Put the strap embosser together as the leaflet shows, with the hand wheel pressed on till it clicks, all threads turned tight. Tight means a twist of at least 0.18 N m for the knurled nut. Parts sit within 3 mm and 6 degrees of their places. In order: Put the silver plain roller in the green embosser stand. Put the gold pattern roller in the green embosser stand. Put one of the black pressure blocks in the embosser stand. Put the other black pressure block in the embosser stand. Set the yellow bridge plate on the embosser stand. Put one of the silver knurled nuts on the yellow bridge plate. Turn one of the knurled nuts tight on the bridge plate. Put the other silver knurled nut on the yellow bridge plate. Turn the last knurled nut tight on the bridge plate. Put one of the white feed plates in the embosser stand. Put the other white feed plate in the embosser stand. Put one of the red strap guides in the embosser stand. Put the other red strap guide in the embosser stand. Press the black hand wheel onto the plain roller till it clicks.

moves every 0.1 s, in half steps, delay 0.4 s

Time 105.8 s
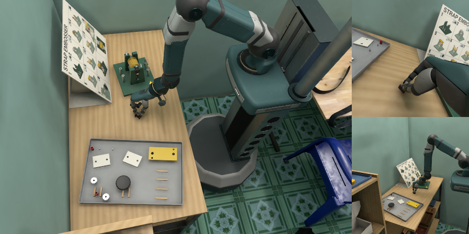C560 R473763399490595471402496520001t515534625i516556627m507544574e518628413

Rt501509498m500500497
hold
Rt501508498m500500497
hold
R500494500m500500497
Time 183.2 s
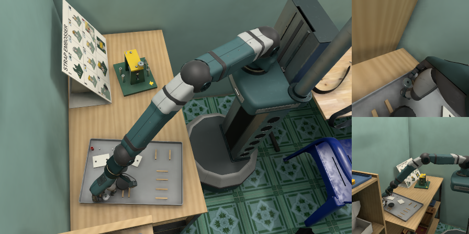C560 R449767305507598484410500457021t515522624i515572625m507544574e523660373

Ri500495500
Rt500503500i500495500
Rt500499500i500499500
Rt500504499i501495499m500500499
Rt501508498i502492498m500500497
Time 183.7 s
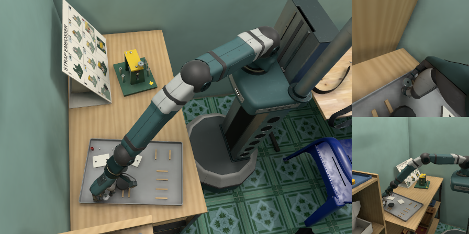C560 R449767305507598484410500457013t515527624i515567625m507544574e523660373

Rt501510497i502490497
Rm500500497
Rt501510498i501490497m500500497
Rm500500497
Rm500500497
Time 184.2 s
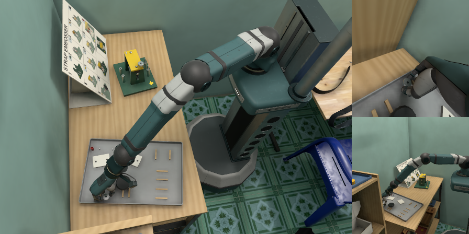C560 R449767305507598484410500457011t515528624i516564625m507544572e523660373

hold
R500498500m500500497
R500492500
R499484503m500500497
R500474517500502500500
R502470535500504500500m500501497
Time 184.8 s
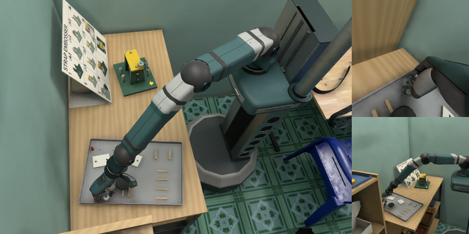C560 R449767305507598484410500457011t515528624i516564625m507544568e523660373

R502468563500508500500
R502470587502510499500
R504474603502512499500
R506476609500514500500
R505476611499516498500
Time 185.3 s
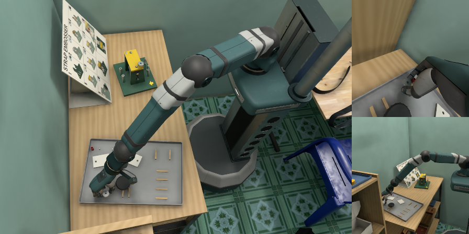C560 R449762309507598484409499458011t515528624i516564625m507544564e523654374

R503476612501516497500
R503476612502516499500
R503476612502516499500
R503476612502518499500
R503476612500518500500
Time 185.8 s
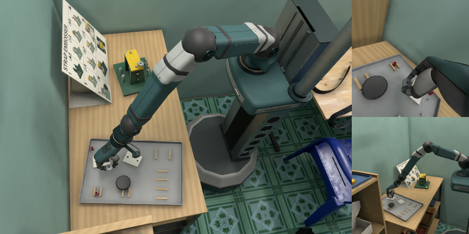C560 R451755334505598483405499469011t515528624i516564625m507545563e523637385

R503478612500520500500
R503478612501520497500
R503476612501520497500
R504476614502520499500
R504476614500522500500
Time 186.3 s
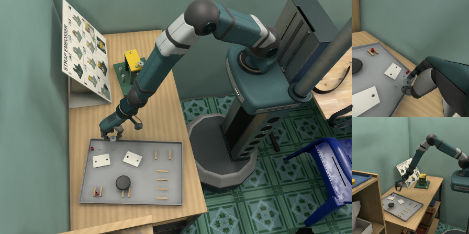C560 R452749362502598482401499484011t515528624i516564625m507545563e524625399

R504476614500522500500t502511498i501491498
R504476614502522499500
R504478614502522499500
R504476614502522499500
R504476614500522500500
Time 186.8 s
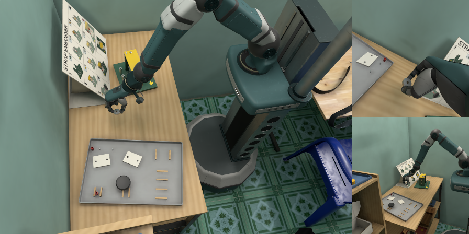C560 R453743391499598482400500502011t515528624i516564625m507545563e526616412

R504476614500524500500
R504476614500524500500
R504476616502522499500
R506476615502522499500
R506476615500522500500
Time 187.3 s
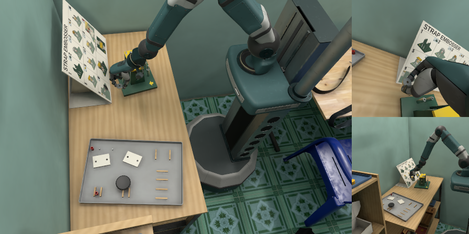C560 R454737419496598483403500522011t516529624i515565626m507545563e531610425

R505478611500522500500
R504486597500518500500
R504496575500514500500
R503504548500508500500
R503508525500504500500
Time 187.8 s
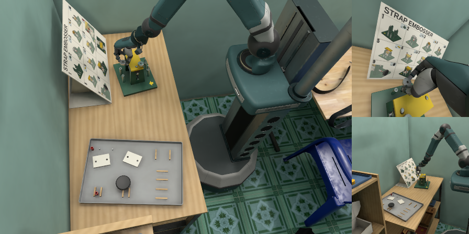C560 R455730448492598484409500542011t516529624i515565626m507545563e536607437

hold
R501504502t500509497
hold
hold
hold
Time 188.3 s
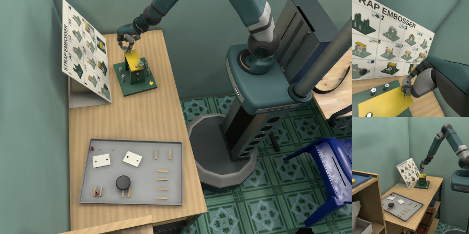C560 R456730464491598485415500552011t516529624i515565626m507545563e536607443

hold
hold
hold
hold
hold
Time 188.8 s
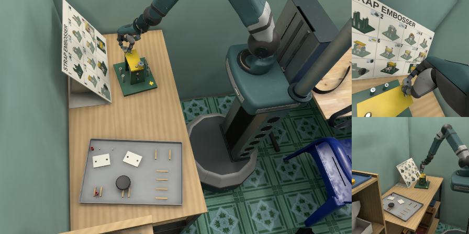C560 R456730464491598485415500552011t515529624i515565626m507545563e536608443

R502498499
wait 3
R501506502
R503512501
R502514499500500500500
R502514499
R500510500
R500508500
hold
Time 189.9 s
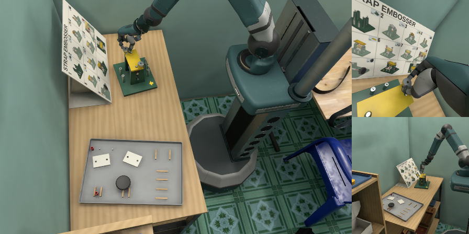C560 R456731464491598485415500552011t515529624i515565626m507545563e536608444

R500502500
hold
hold
Rt501507498i501492498
Rt500502499i500497499
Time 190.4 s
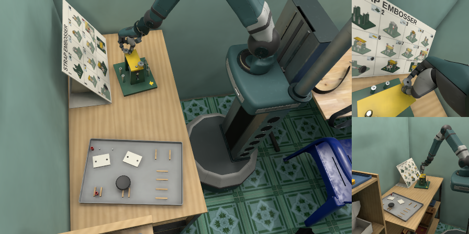C560 R456734464491598485415500552012t515528624i515565625m507545562e534609444

Rt500499500i500501500
Rt500497500i500503500
Ri500503500
hold
Ri500502500m500499502
Ri500501500m500499506
Rm500498507
Rm499499507
Rm500498504
Rm500499503
Rm500500502
hold
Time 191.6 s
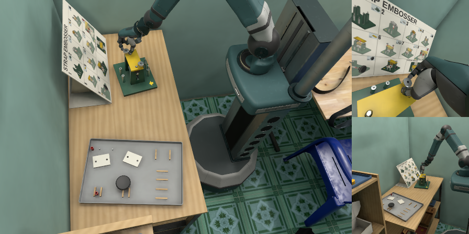C560 R456734464491598485415500552015t515526624i515569625m507544568e534610444

Rm500501501
Rm500501501
Rm500501501
Rm500501501
hold
R500500500502496499500
R500500500506492498500
R499500498509486497500
R499498496513480495500
R499498496518474496500
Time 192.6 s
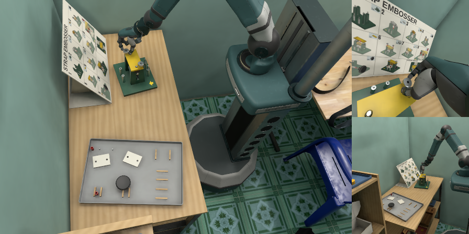C560 R456734464491598485415500552016t515526624i515569626m507543574e534610444

R499498496519472495500
R499500496519472495500
R498498494519472495500
R498498494519472495500
R499498496519474493500
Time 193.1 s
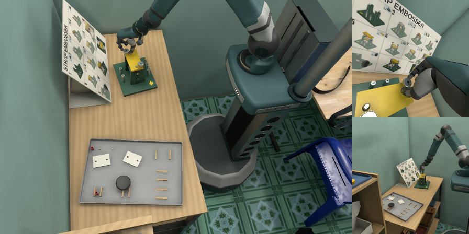C560 R456734464495600494408498539016t515525624i515569626m507544574e534609444

R499500496517474494500
R499500496516476496500
R499500496512482498500
R501500497508490497500
R500500500504494499500
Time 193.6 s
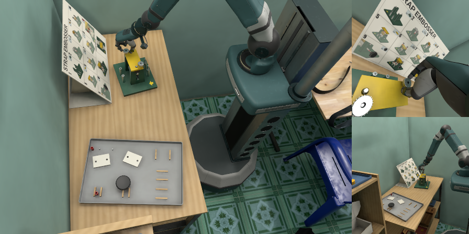C560 R456733463500599511401498515016t515525624i515569626m507544574e534609442

R500500500
hold
hold
hold
hold
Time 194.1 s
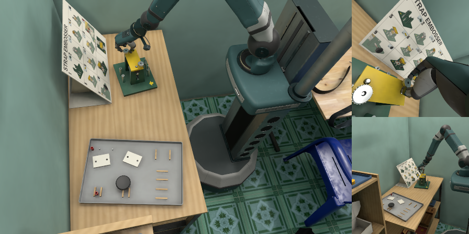C560 R456733463500598521400500501016t515525624i515569626m507544574e534609442

hold
R516498479500498500500
R529496468500496500500
R525496510500504500500
R505500560500512500500
R472502564i499494499
R451504529499502498500i500490498
R458500467500492500500i500497500
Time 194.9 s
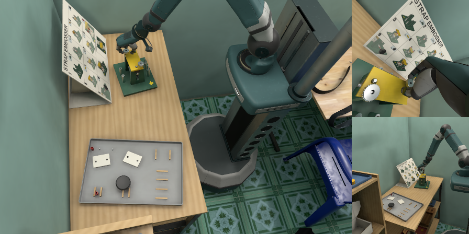C560 R459733460500598521400500499016t515525624i515570626m507544574e535608440

R487500424500486500500
R528498436i500501500
R551498477501498502500t509511500
R544500537500510500500t503505500
R513500576500516500500t501501500
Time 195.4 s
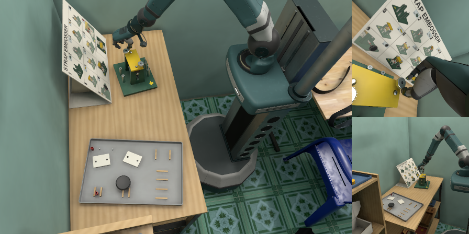C560 R452733466501598521400501502018t510522624i515567625m507544574e532611443

R473502565
R451502529499502498500t499499500i499491499
R458498467500492500500i500497500
R487500426500484500500i500499500
R530498436t505503500
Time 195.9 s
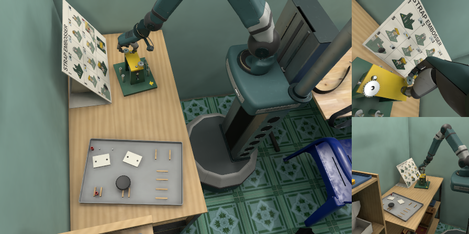C560 R459733464500598521400500503018t516526624i516576626m507544574e535608442

R550498475501498502500t510510500
R543502535500510500500
R513500576500516500500t501501500
R473502565t499500500
R453502528499502498500i500491499
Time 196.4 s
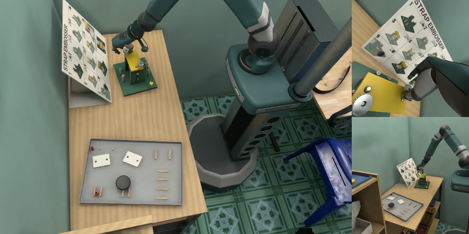C560 R455733458500598521400500497019t513521625i515568625m507544574e533609440

R460500466500492500500i500498500
R487500426500486500500
R528498436501490502500
R550498475501498502500t510510499
R543502535500510500500t503505499
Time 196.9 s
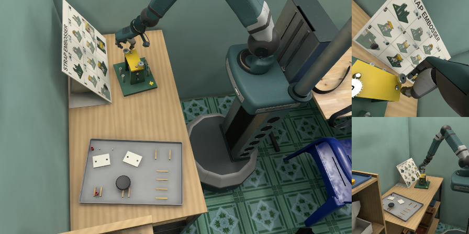C560 R454733468501598521400500504015t516526624i515568625m507544574e533610444

R513500576500516500500t501501500
R473502565t499500500
R452502526499502498500i499491499
R458498467500492500500i500497499
R487500426500486500500i500499500
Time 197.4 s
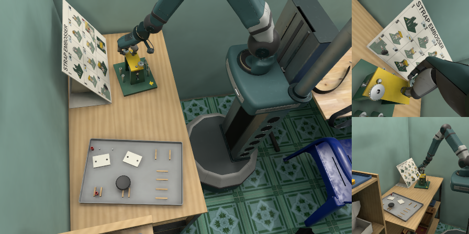C560 R459733460499598521400499500017t516526624i516572626m507544574e535608440

R528498436500488500500i500501500
R551498477501498502500t510510500
R543502535500510500500t503504500
R513500576500516500500
R473502565t499500500
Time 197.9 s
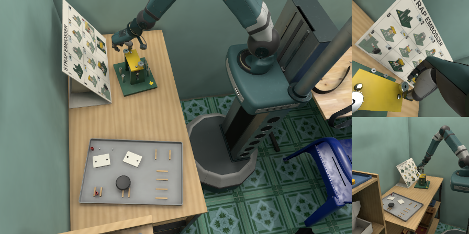C560 R453734462500598521400501499024t507517624i515567625m507544574e532610441

R452502526499502498500i499491499
R458500467500492500500i500497500
R487500426500486500500i500499500
R528498436
R550496475501498502500t510510500
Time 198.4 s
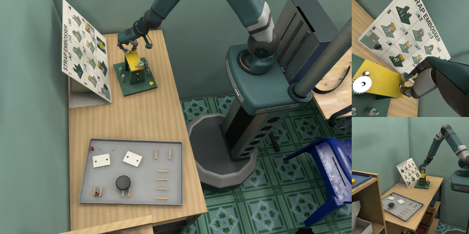C560 R457733468501598521400500504016t516526624i515571626m507544574e534609443

R543500535500510500500
R513500576500516500500t501501500
R473502565
R452504526499502498500t499499500i500491499
R458500467500490500500i500497500
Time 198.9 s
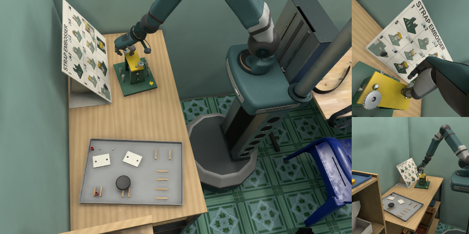C560 R458733458500598521400500498016t515525625i515568625m507544574e535608440

R487500426501484502500i500499500
R528498436
R551498477500500500500t510511499i500501500
R544502537499510498500t503505499
R513500576500516500500t501501500
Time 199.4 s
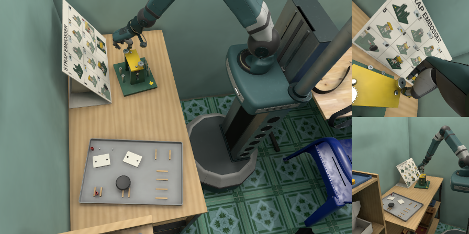C560 R452734466501598521400501502018t511522625i515568626m507544574e532611443

R474502563t499499500i499496499
R452502526499502498500i499491498
R458498467500490500500i500497499
R487500426500484500500
R528498436i500501501
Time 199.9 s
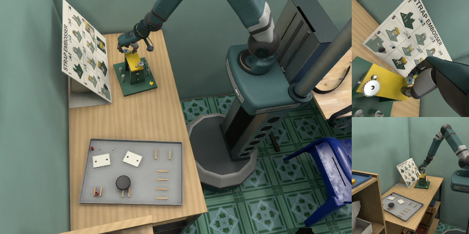C560 R459733464500598521400500503019t516526624i516576626m507544574e535608442

R551498477501500502500t509510500
R543500535500510500500
R517500575500516500500t501502500
R505502564500514500500t499500500i499496499
R506504534i499490498
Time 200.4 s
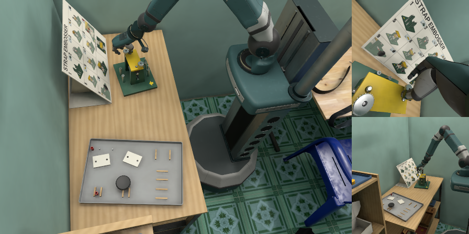C560 R455733458500598521400500497019t513521625i515568625m507544574e533609440

R503498509i500497499
hold
R494500502
R468500501500498500500
R446500492500494500500
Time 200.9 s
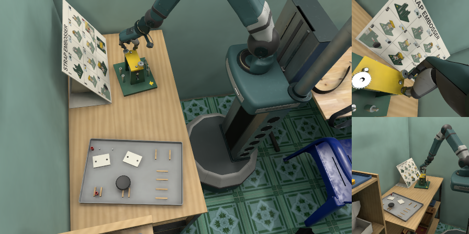C560 R460734468501598521400500506015t515526624i515569625m507544574e535609444

R456500456500488500500
R487500426500484500500
R530498436t505503500
R550498475500500500500t511510499
R541502536500510500500t504505499
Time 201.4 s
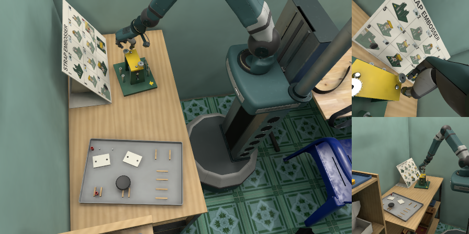C560 R454734468501598521400500504015t515525624i515568625m507544574e533611444

R513500576498516501500t501501500
R474502563i499497500
R452502526499502498500t499499500i500492499
R458500468500490500500i500498500
R488500428500484500500t499500500
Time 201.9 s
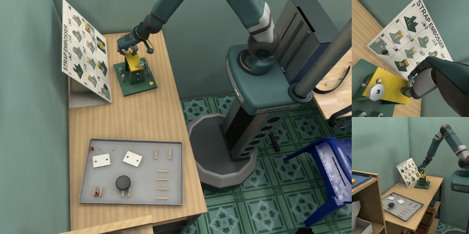C560 R459733460499598521400500499016t516526624i516571626m507544574e535608441

R530498436
R550498475501500502500t509510500
R543502535500510500500
R513500576500516500500t501501500
R473502565
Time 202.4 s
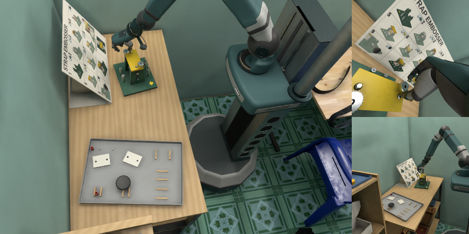C560 R453734462500598521400501499024t507516624i515568625m507544574e532611441

R452502526499502498500i499491499
R458500467500490500500i500497500
R487500426500486500500i500499500
R528498436501490502500i500501500
R551496477501498502500t509510500
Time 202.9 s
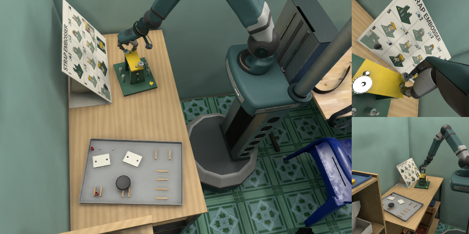C560 R457734468501598521400500504016t516526624i515570626m507544574e534610444

R543500535500510500500
R513502576500516500500t500501500
R473504565i499496499
R452502526499502498500i500491499
R460498466500492500500i500497500
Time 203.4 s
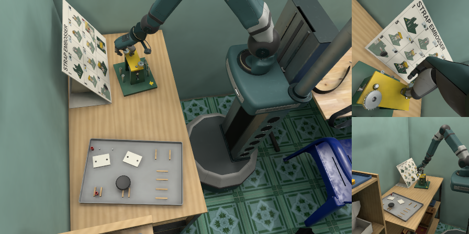C560 R458734458499598521400500497017t515524625i515568626m507544574e534608440

R487500426500486500500i500499500
R528500436
R550498475t509510499
R543500535500510500500i500501500
R513500576500516500500t501501500
